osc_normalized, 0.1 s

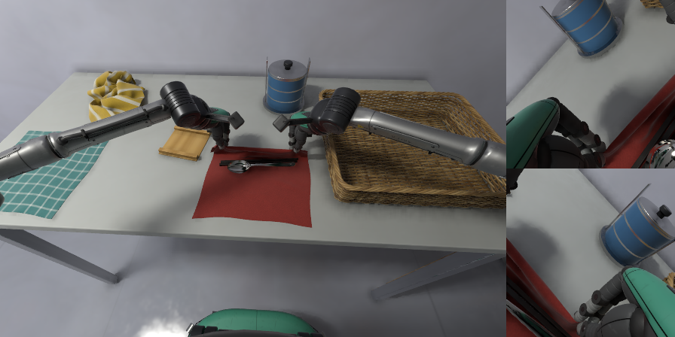R 557 -89 43, 0 0 -100, 97 26 0, 0, tips 16 39 125, 26 48 125, 7 48 126, -10 43 56, -22 41 51. L 558 116 46, 0 1 -100, -97 26 0, 0, tips 17 -39 125, 25 -50 126, 6 -48 125, -10 -43 56, -22 -41 51. Base. Head 3 46. Camera 125 4 490, 62 4 -79, 5 -100 -1

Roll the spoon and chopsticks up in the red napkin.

[-0.048, 0.004, 0.005, 0.000, 0.000, 0.000, 1.00, 0.000, 0.000, 0.000, 0.000, 0.000, 0.000, 0.000, 0.000, 0.000, 0.000, 0.000, 0.000, 0.000, 0.000, 0.000, -0.056, 0.001, 0.012, 0.000, -0.007, 0.002, 1.00, 0.000, 0.000, 0.000, 0.002, -0.008, 0.005, 0.000, 0.000, 0.000, 0.000, 0.000, 0.000, 0.000, 0.000, 0.000, 0.000, 0.000, 0.000, 0.000, 0.000]
